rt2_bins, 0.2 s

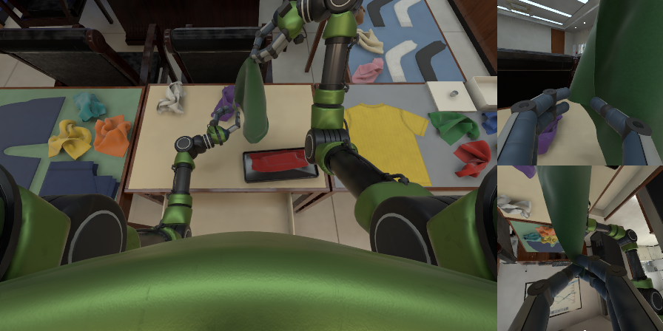R 582 -21 1226, -39 72 -57, -89 -45 3, 0, tips 0 -5 146, 12 3 148, -12 3 147. L 592 68 946, 88 -47 0, -47 -88 0, 30, tips 0 24 146, 12 -23 147, -12 -23 147. Base. Head 0 69. Camera 91 0 1638, 36 0 -93, 0 -100 0

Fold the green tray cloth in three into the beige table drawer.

0 128 128 128 128 128 128 255 128 128 128 128 128 128 128 128 128 128 128 128 128 128 128 212 128 125 128 128 132 128 128 131 128 128 128 128 128 128
